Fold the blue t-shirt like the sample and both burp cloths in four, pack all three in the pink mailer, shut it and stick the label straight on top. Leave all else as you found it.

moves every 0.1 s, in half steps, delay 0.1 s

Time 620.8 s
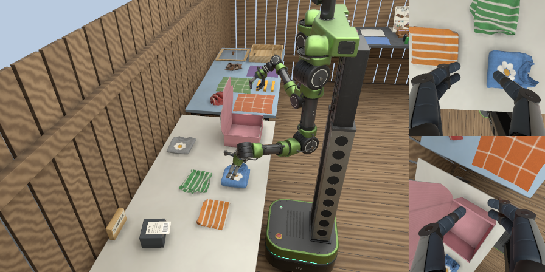C535 R574767773466592517591528529040t500471646i512528646m488528647e635755693 L518794576464593510526500597059t500539646i512463646m488462647e613755582

B502473500
B502481499
B501488500
hold
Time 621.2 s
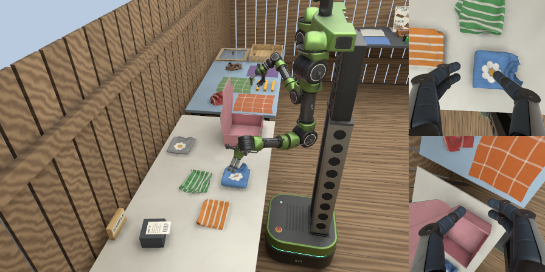C535 R577768786466592517591528529040t500471646i512528646m488528647e638755706 L520794589464593510526500597059t500539646i512463646m488462647e616755595

hold
hold
hold
hold
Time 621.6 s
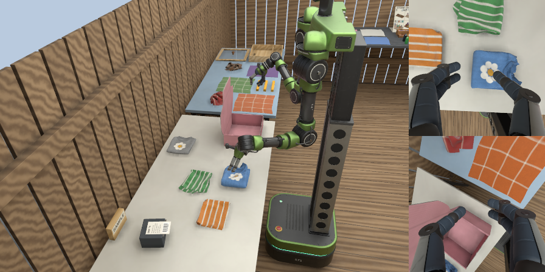C535 R576767785466592518591528530040t500471646i512528646m488528647e638755706 L520794589464593510526499597059t500539646i512463646m488462647e616755595

hold
L502508501t500499500i500501500m500501500
L503520499499500497500i500501500m500501500
L501538498t500495499i500504500m500504500
